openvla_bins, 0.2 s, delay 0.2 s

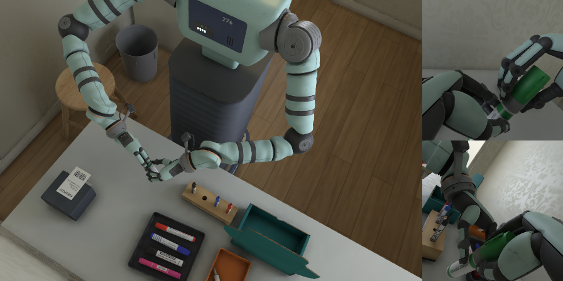R -206 61 1088, 34 64 69, 52 48 -71, 16, tips 11 23 104, 18 54 105, 3 51 105. L -193 83 1108, -78 -15 61, 49 -76 43, 15, tips 12 -25 104, 18 -51 106, 2 -53 105. Base. Camera 1181, 9 -45 -89

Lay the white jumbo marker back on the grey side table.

128 128 128 134 135 136 5 128 128 128 128 128 128 128 128 128 128 128 128 128 128 128 1 128 128 128 128 129 128 129 129 127 128 128 128
